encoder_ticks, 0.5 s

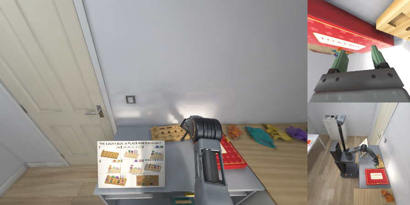R joints 7 50 87 -59 38 -93, 618 -171 128, 24 -56 -79, 76 61 -20, 62. Torso joints 578. Base. Camera 29 167 808, 85 1 -53, 1 -100 0
2130,2611,3043,1371,2478,993,62,578,0,0,2048

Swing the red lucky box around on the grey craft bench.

2253,2730,2858,1260,2543,1133,62,578,0,0,2048
